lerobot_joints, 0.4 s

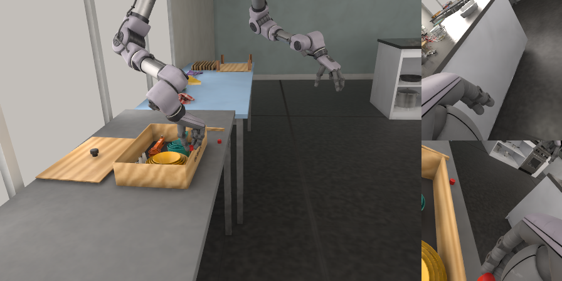R joints -12 30 91 68 -80 -96, 283 -356 135, 0 0 -100, 1 100 0, 11, tips 14 32 125, 22 59 126, 5 57 125, -12 41 58, -27 39 53. L joints -30 31 112 17 -43 16, 331 400 210, 0 -1 -100, -100 0 0, 96, tips 15 10 123, 26 -104 125, 5 -104 125, -11 -40 66, -27 -38 59. Torso joints 789. Base. Camera 1106 -953 573, -71 59 -38, 65 76 -4
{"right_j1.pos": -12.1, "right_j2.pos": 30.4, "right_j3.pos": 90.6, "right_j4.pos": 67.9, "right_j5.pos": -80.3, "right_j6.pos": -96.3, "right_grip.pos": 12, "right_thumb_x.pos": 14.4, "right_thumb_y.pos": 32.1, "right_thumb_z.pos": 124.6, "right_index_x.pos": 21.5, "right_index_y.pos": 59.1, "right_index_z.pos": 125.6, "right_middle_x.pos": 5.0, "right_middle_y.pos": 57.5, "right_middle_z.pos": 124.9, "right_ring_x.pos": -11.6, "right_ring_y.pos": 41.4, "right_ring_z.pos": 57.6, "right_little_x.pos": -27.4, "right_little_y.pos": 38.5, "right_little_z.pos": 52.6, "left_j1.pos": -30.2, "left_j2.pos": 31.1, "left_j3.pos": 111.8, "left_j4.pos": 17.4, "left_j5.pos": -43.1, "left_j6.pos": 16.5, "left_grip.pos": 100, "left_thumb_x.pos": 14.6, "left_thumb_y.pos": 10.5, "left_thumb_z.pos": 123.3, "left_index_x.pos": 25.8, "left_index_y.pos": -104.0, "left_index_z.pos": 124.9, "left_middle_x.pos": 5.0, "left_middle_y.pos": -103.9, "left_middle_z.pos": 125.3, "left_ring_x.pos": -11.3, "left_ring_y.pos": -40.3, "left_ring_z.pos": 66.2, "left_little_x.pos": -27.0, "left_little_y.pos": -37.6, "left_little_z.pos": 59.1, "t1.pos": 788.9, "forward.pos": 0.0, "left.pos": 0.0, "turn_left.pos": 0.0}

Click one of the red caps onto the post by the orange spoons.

{"right_j1.pos": -15.5, "right_j2.pos": 33.6, "right_j3.pos": 92.1, "right_j4.pos": 71.4, "right_j5.pos": -74.1, "right_j6.pos": -92.1, "right_grip.pos": 0, "right_thumb_x.pos": 15.5, "right_thumb_y.pos": 39.5, "right_thumb_z.pos": 122.6, "right_index_x.pos": 21.5, "right_index_y.pos": 54.5, "right_index_z.pos": 124.2, "right_middle_x.pos": 5.0, "right_middle_y.pos": 54.9, "right_middle_z.pos": 123.4, "right_ring_x.pos": -11.6, "right_ring_y.pos": 42.4, "right_ring_z.pos": 56.8, "right_little_x.pos": -27.4, "right_little_y.pos": 39.5, "right_little_z.pos": 51.8, "left_j1.pos": -30.1, "left_j2.pos": 31.0, "left_j3.pos": 111.8, "left_j4.pos": 17.2, "left_j5.pos": -43.1, "left_j6.pos": 16.5, "left_grip.pos": 100, "left_thumb_x.pos": 14.8, "left_thumb_y.pos": 11.0, "left_thumb_z.pos": 123.4, "left_index_x.pos": 25.4, "left_index_y.pos": -104.2, "left_index_z.pos": 125.3, "left_middle_x.pos": 5.0, "left_middle_y.pos": -103.2, "left_middle_z.pos": 125.3, "left_ring_x.pos": -11.3, "left_ring_y.pos": -40.3, "left_ring_z.pos": 66.3, "left_little_x.pos": -27.1, "left_little_y.pos": -37.6, "left_little_z.pos": 59.2, "t1.pos": 788.9, "forward.pos": -0.1, "left.pos": 0.2, "turn_left.pos": 0.0}
